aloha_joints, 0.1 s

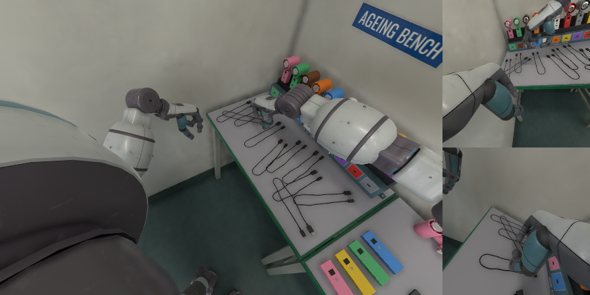R joints 76 17 -88 87 51 -46 25, 673 208 122, 4 5 -100, 59 81 7, 11, tips 24 35 133, 26 80 135, 8 54 93. L joints 3 18 30 118 50 -88 -12, 475 411 114, -3 -30 -95, -99 12 -1, 11, tips 21 -36 153, 23 -80 155, 8 -54 93. Torso joints 555. Base. Camera 107 39 744, 47 31 -82, 54 -84 0
[0.044, 0.310, 0.517, 2.060, 0.881, -1.531, -0.214, 0.09, 0.021, -0.036, 0.153, 0.023, -0.080, 0.155, 0.008, -0.054, 0.093, 1.324, 0.291, -1.540, 1.526, 0.884, -0.795, 0.438, 0.10, 0.024, 0.035, 0.133, 0.026, 0.080, 0.135, 0.008, 0.054, 0.093, 0.555, 0.000, 0.000, 0.000]

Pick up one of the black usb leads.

[0.065, 0.291, 0.494, 2.010, 0.888, -1.498, -0.234, 0.09, 0.021, -0.035, 0.153, 0.023, -0.081, 0.155, 0.008, -0.054, 0.093, 1.300, 0.264, -1.592, 1.428, 0.975, -0.661, 0.261, 0.10, 0.024, 0.035, 0.133, 0.026, 0.081, 0.135, 0.008, 0.054, 0.093, 0.554, 0.000, 0.000, 0.000]
